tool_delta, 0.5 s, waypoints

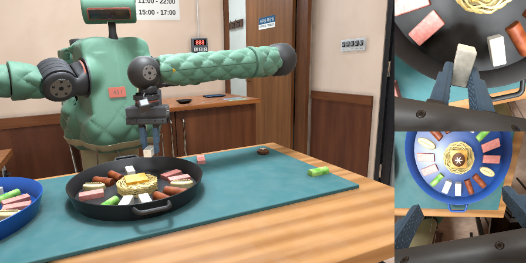R -521 22 608, 0 100 0, -81 0 -58, 110. L -140 226 833, 0 100 0, -99 0 14, 21. Base. Camera 313, -1 22 98, 100 5 0

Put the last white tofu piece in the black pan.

R500500500 L500518518500501488499 B500500500
